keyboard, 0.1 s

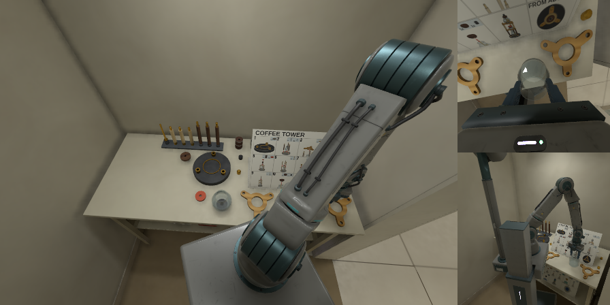R 380 722 331, 1 100 0, 98 -1 -19, 51. Base. Head -19 52. Camera 861, 0 79 62, 100 0 0

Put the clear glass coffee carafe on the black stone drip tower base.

> a18 r13 w9 x10
